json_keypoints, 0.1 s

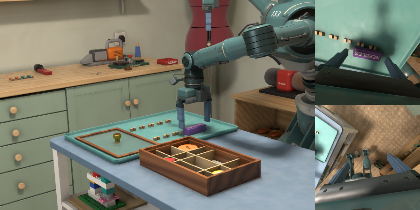R 356 -217 322, 0 0 -100, 0 -100 0, 110. L 417 259 45, 0 0 -100, -72 -69 0, 108. Base. Camera 412 1850 495, 8 -97 -24, -100 -7 -3
{"right": {"points": [355.6, -216.8, 441.7, 355.6, -151.8, 321.7, 355.6, -281.8, 321.7]}, "left": {"points": [417.0, 259.2, 164.8, 370.3, 215.0, 44.8, 463.3, 303.4, 44.7]}, "base": [0.0, 0.0, 0.000]}

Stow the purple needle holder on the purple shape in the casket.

{"right": {"points": [355.5, -216.9, 441.8, 355.5, -151.9, 321.8, 355.5, -281.9, 321.8]}, "left": {"points": [416.8, 259.2, 156.8, 370.3, 215.1, 36.8, 463.3, 303.4, 36.7]}, "base": [0.1, 0.0, 0.000]}
